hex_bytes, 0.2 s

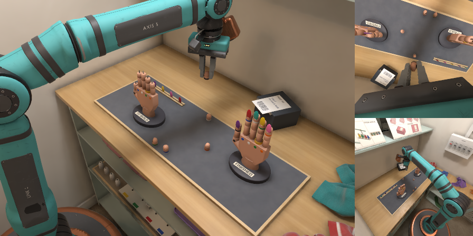R 88 515 798, 0 100 -1, -95 1 32, 17. Camera 1604, 0 66 75, 100 0 0

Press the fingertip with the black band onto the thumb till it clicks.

72DA4A7FE7FC7FF457FFF
